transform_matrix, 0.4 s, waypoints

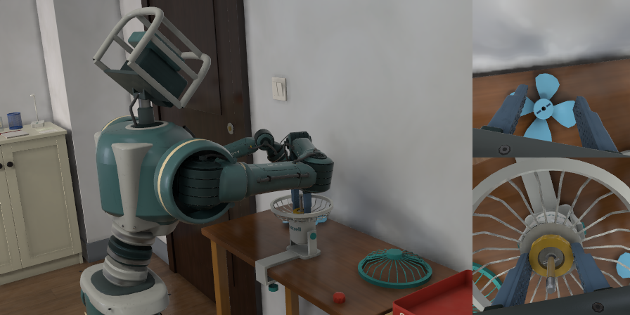R 507 44 140, 0 0 -100, 5 100 0, 49. L 658 237 150, 58 -21 -79, -34 -94 0, 56. Base. Camera -432 -1238 717, 48 84 -25, 86 -51 -7
right matrix: -0.999 0.049 0.000 0.507 0.049 0.999 -0.005 0.044 0.000 -0.005 -1.000 0.140; gripper: 0.049
left matrix: 0.742 -0.344 0.576 0.658 -0.272 -0.939 -0.211 0.237 0.613 0.000 -0.790 0.150; gripper: 0.056
base: 0.000 0.000 0.000

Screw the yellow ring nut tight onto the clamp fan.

right matrix: -0.506 0.863 -0.004 0.507 0.863 0.506 -0.004 0.045 -0.001 -0.005 -1.000 0.140; gripper: 0.046
left matrix: 0.741 -0.344 0.576 0.658 -0.271 -0.939 -0.211 0.238 0.614 0.000 -0.790 0.150
